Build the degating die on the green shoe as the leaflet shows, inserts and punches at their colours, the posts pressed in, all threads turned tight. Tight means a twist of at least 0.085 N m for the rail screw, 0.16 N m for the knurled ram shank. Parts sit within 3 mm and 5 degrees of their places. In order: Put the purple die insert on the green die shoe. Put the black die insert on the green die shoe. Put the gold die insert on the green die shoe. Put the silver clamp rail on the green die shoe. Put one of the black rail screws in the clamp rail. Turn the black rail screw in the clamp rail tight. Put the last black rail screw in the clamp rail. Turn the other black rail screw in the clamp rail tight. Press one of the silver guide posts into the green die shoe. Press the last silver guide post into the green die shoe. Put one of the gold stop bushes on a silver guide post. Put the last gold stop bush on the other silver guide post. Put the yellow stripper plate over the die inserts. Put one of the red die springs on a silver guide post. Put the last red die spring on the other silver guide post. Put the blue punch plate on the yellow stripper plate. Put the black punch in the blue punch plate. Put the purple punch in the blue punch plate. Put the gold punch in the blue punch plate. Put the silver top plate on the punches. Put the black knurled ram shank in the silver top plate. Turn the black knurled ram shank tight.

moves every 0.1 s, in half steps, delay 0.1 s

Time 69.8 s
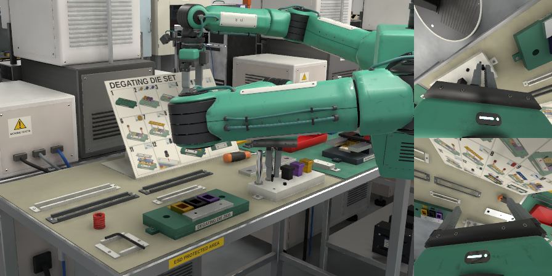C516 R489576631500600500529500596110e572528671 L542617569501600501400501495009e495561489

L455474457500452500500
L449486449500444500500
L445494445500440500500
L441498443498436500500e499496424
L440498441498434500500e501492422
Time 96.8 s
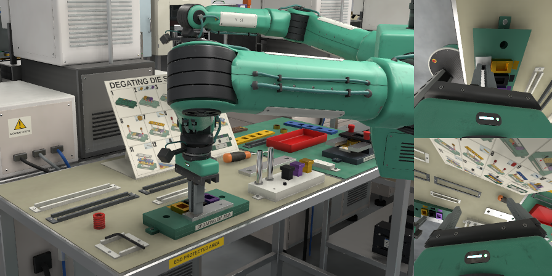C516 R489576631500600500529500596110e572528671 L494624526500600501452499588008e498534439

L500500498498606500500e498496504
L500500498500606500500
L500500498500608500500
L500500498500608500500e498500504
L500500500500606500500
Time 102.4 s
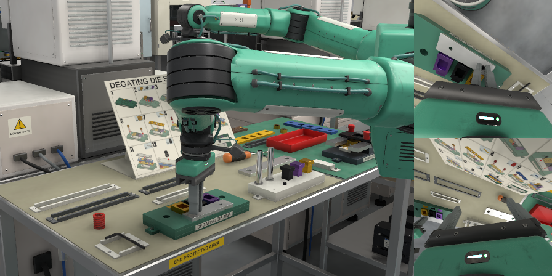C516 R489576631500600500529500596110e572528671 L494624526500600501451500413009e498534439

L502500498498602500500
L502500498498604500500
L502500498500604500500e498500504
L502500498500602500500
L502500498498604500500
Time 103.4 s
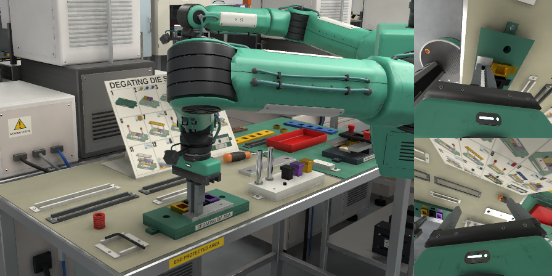C516 R489576631500600500529500596110e572528671 L494625526500600501436499577009e498533440

L500500498498598500500
L500500498500594500500
L502500498500592500500e498502506
L502500498500588500500
L502500498498566500500
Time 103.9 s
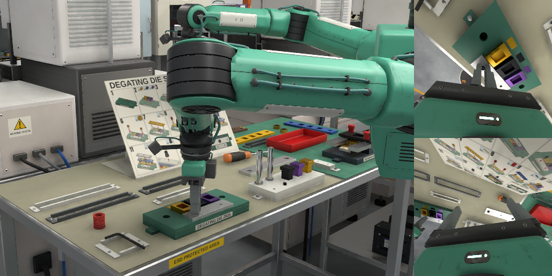C516 R489576631500600500529500596110e572528671 L494625526500600501520499598009e498533440

L502498500500478500500
hold
hold
hold
hold
L502496500500488500510
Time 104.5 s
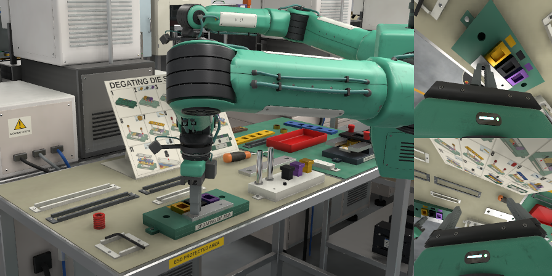C516 R489576631500600500529500596110e572528671 L494625526500600500518500598008e498534440

L502494500500472500505e500492502
L502496498500444500500
L502498498500422500500
L502500500502434500500
L500502500500460502487
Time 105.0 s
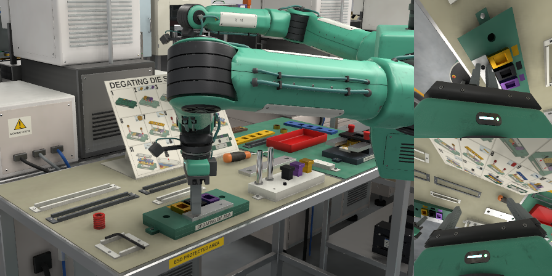C516 R489576631500600500529500596110e572528671 L494624526500600500479500598013e498533440

L502502498500482502500
hold
hold
hold
hold
L502500500500548500500e498496504
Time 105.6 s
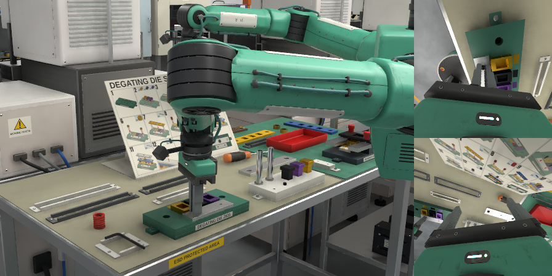C516 R489576631500600500529500596110e572528671 L494624526500600501462499592009e498534439

L502500500500594500500
L502500500500610500500
L500500498500612500500
L500500500500612500500e498500506
L500500500500604500500
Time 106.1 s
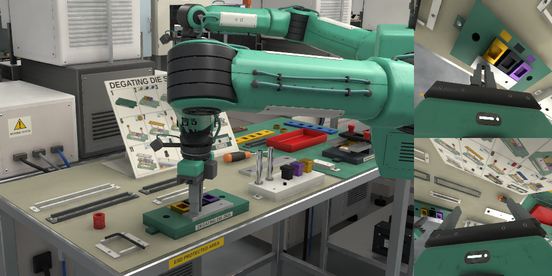C516 R489576631500600500529500596110e572528671 L494624526500600501545499589008e498534439

L502500498500568500500
L502500498
hold
hold
L502500498500500500510
L502500498500500500505
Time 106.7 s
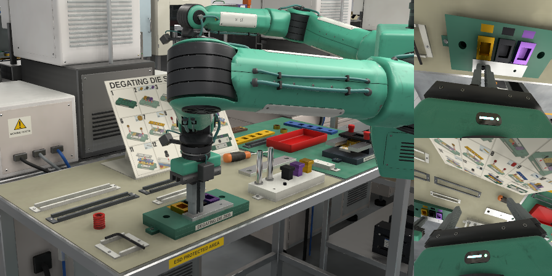C516 R489576631500600500529500596110e572528671 L494624526500600501576499565009e498533440

hold
hold
L504488502500498500500
L506472504500492500500
L513464511500478502511
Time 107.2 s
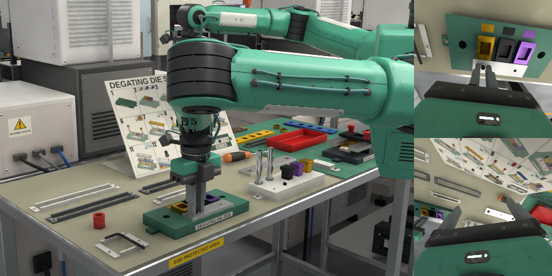C516 R489576631500600500529500596110e572528671 L494624526500600501576499565014e498533439

L525470523500460500500e495482524
L536478530500444500500e492486535
R502498500 L540486536500434500500e490492539
L544494537500428500500e489498543
L546498537502426500500e491496547
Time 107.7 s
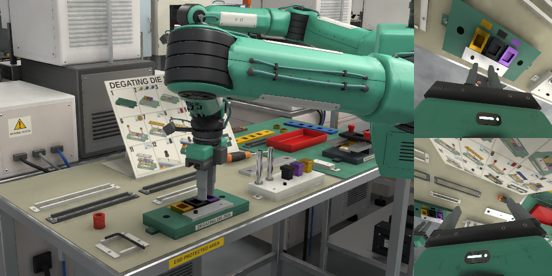C516 R489576631500600500529500596110e572528672 L501617532500600500543500590025e497528445

L546500539502424500500
L544498539500424500500
L546498539500424500500
L546500539502424500500
L546500539502424500500e495498552
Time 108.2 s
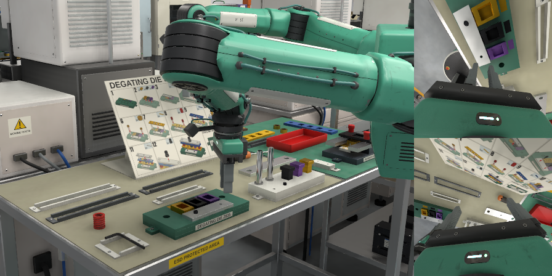C516 R489576631500600500529500596110e572528671 L513617543500600500474500597025e495528459

L544498537502422500500e497496554
L544498539500422500500e497498554
L546498539500424500500e499502556
L546498539502424500500e501504554
L544498539502424500500e503502554
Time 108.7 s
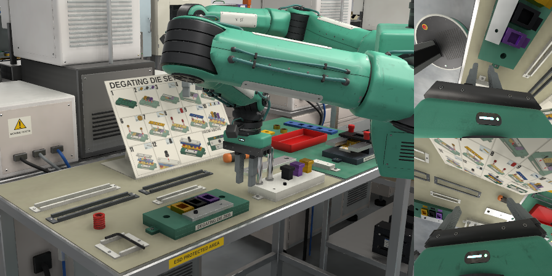C516 R489576631500600500529500596110e572528671 L526617554500600500417500556025e494527474

L544500537502424500500e505502556
L546500537500422500500e508502560
L546498539500422500500
L546498539502424500500
L546498537502424500500
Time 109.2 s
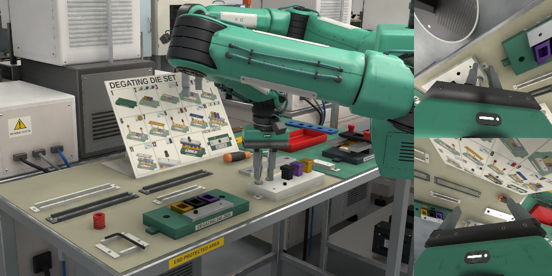C516 R489576631500600500529500596110e572528671 L538617565500600500401500487025e496527490

L544498535502424500500
L542500536500428500500e515500553
L540500534500432500500
L534502528502442500500
L525502519502460500500
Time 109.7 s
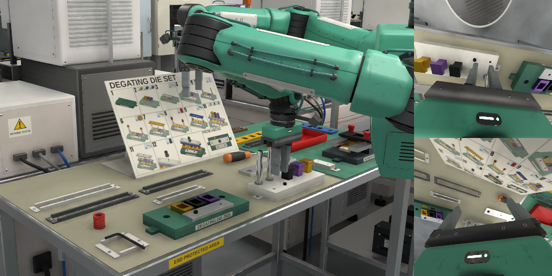C516 R489576631500600500529500596110e572528671 L549617575500600500431500427025e501527505

L515502509500478500500
L506500502500490500500
hold
hold
hold
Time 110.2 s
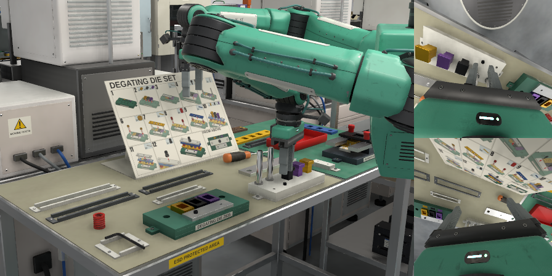C516 R489576631500600500529500596110e572528671 L553618578500600500448500415025e502528509

L500520498
L500540498
L502540498
L500528498
L502514498
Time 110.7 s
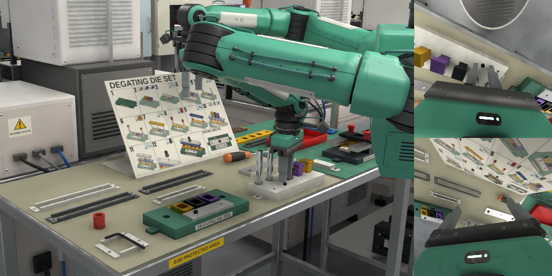C516 R489576631500600500529500596110e572528671 L553624578500600500448500415025e502532510

L502504498
hold
hold
L500498498502500498476
hold
L502498498500500500500
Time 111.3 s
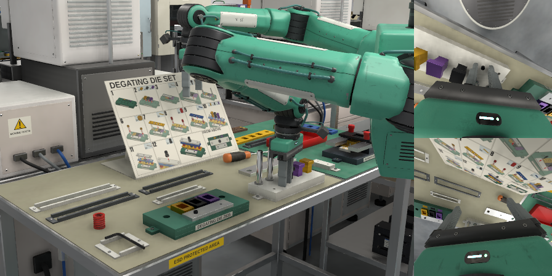C516 R489576631500600500529500596110e572528671 L553627578501600501448501415016e502533510

hold
L502496498
L500482498
L500468496
L497456490500496500500
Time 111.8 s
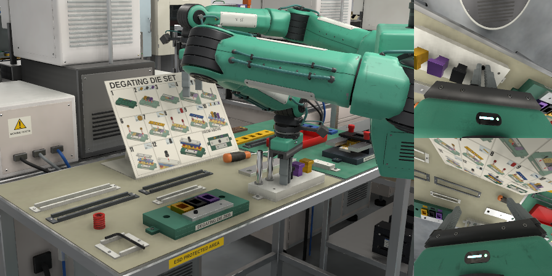C516 R489576631500600500529500596110e572528671 L553625578501600501448501415009e502533510

L495450482500490500500
L488452467500480500500e494464462
L481462453500470500500
L472474438500462500500
L468486426500454500500
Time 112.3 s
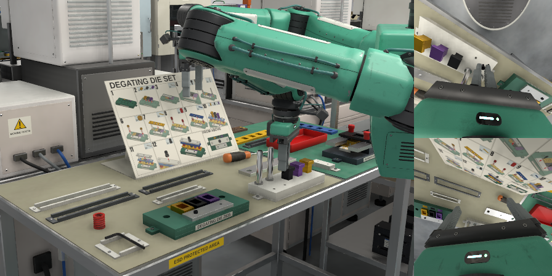C516 R489576631500600500529500596110e572528671 L550614572500600501460501408009e500524501

L459494422500448500500
L453498425500446498500
L446500429498444498500
L438500438498444500500e497492416
L429500448498444502500
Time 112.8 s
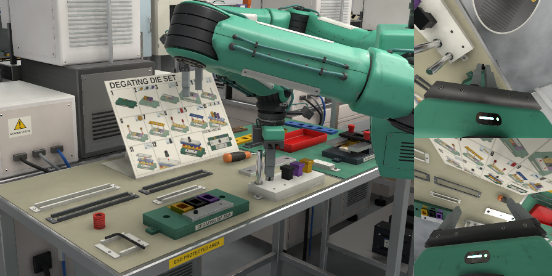C516 R489576631500600500529500596110e572528671 L537612553501600501508501400009e496521477

L423498458500444500500
L420500465500446500500
L420504469500450500500
L432514474500458500500
L449522479498466502500
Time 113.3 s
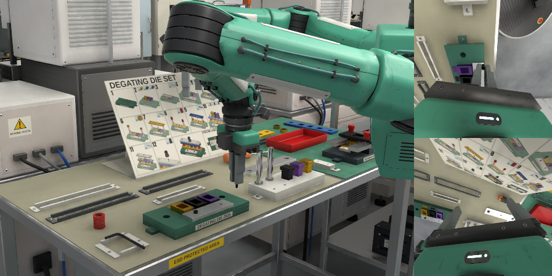C516 R489576631500600500529500596110e572528671 L516613542501600501556500417009e496521458

L471524488498480502500e498510496
L492522496e496510504
L502518500e496510506
L502512500
hold
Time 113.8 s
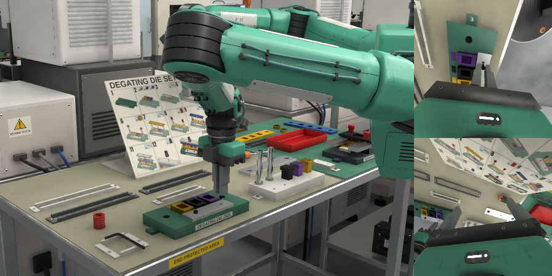C516 R489576631500600500529500596110e572528671 L509619539501600500569500428009e496524456

hold
hold
L502500498
L502506496
L502510496
L502510498
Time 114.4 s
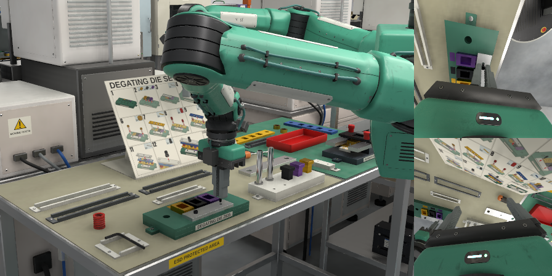C516 R489576631500600500529500596110e572528671 L509621539501600500569500427009e496525456

L502508500
L502508500
L502508498
L502510498
hold
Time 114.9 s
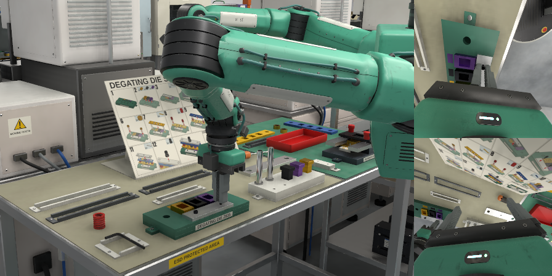C516 R489576631500600500529500596110e572528671 L509623539501600500569500427009e495527457

L502498498
hold
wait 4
L502498498500544500500
L502498500500588500500
L502498500500602500500e498504500
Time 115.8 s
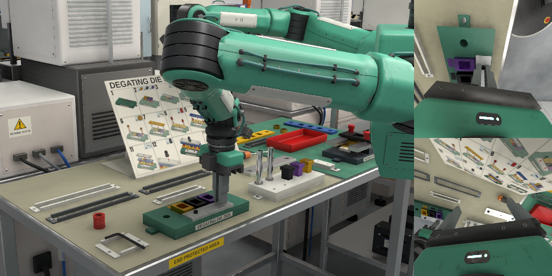C516 R489576631500600500529500596110e572528671 L509624539501600500551500414009e495527457

L502498500502604500500
L502498500502604500500e500502498
L502498498500604500500
L502498498500604502500
L502498498500604502500e500500502
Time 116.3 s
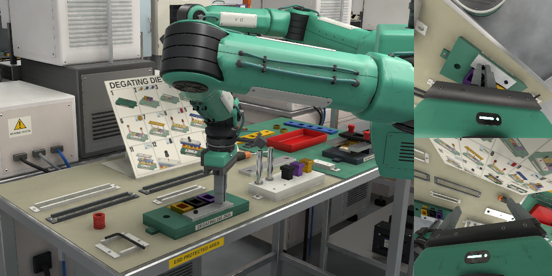C516 R489576631500600500529500596110e572528672 L509624539501600501457501410009e495528456

L502498498500604500500
L502498498500604500500
L502498498500604500500e500500502
L502498498500606500500
L502498498500604500500
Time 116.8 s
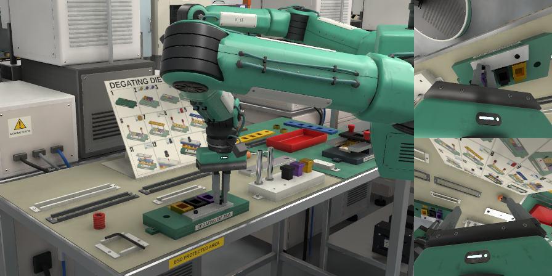C516 R489576631500600500529500596110e572528671 L509624540501600501401501485009e495528456

L502498498500604500500e498504498
L502498498500604500500
L502498498500604502500e500498504
L502498498500604502500
L502498498500604500500
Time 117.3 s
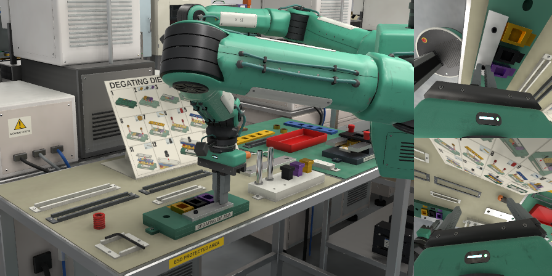C516 R489576631500600500529500596110e572528671 L509624540500600501432499574009e495528456

L502498498500606500500
L502498498500604500500e500498504
L502498498500604500500
L502498498500604502500
L502498498500604502500
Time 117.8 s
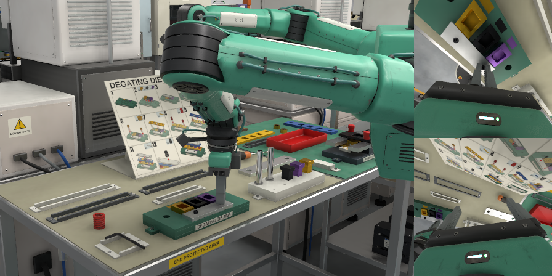C516 R489576631500600500529500596110e572528671 L509624539501600501524499597009e495528456

L502498498500604500500e500498504
L502498498500604500500
L502498498500604500500
L502498498500604500500
L502498498500598502500e498502502
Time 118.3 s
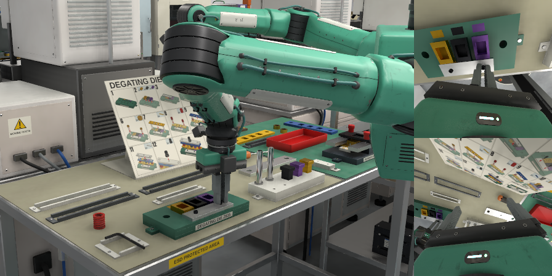C516 R489576631500600500529500596110e572528671 L509624539501600501594499534009e495529456

L502498498500562502500
hold
hold
L502498498500500500500
hold
hold
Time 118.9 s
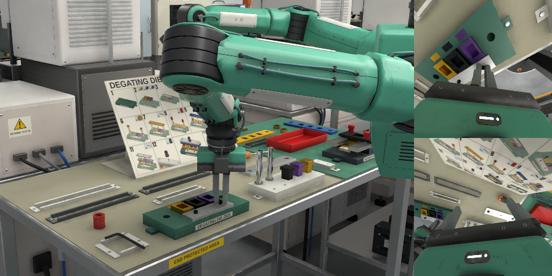C516 R489576631500600500529500596110e572528672 L509624539501600501600500498009e495529456

L502498500500488500510
L502498500500470500505
L502498500500436500500e500498504
L502500498500404500500
L502498498500388500500
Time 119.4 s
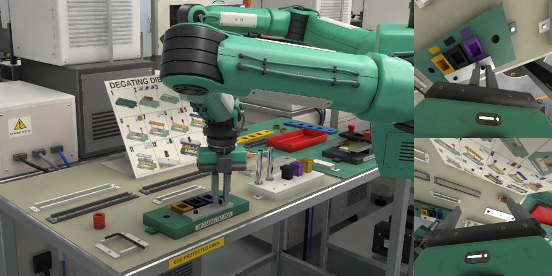C516 R489576631500600500529500596110e572528672 L509624539501600501597499523014e495529456

L500498498500384500500e500498504
L500498498500382500500
L502498500500382500500
L504500500500384500500e498504500
L502500498502384500500
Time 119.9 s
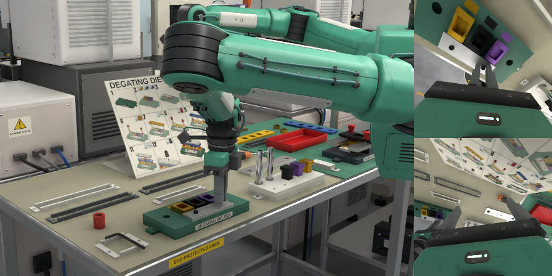C516 R489576631500600500529500596110e572528671 L509624539500600501526499597014e495529456

L500498498502384500500e500500500
L502498498500384500500
L502498500500384500500e498502504
L502500500500384500500
L500498498502384500500e500502498
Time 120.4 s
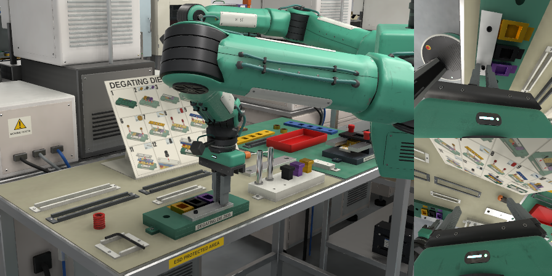C516 R489576631500600500529500596110e572528672 L509624539500600501427500568014e495528456

L502498498502382500500
L502498498500382500500e500498502
L502498498500384500500
L502498500500384500500e500498502
L502498498500384500500
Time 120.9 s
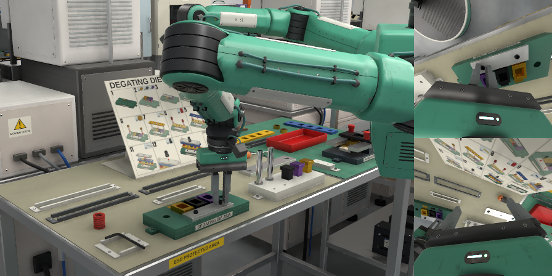C516 R489576631500600500529500596110e572528671 L509624539500600501406500466014e495528456

L502498498500384500500e500498504
L502500498502384500500
L502500500502384500500
L502498500500384498500e498504502
L502498498500384498500
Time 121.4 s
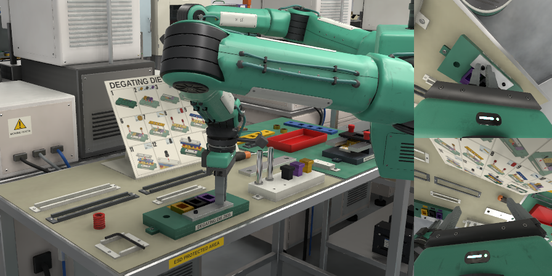C516 R489576631500600500529500596110e572528671 L509624539500600501487501401014e495528456

L502498498500390500500e500498504
L502500498500420500500
L500498500500454500487
L502498498500480500500
L502498498
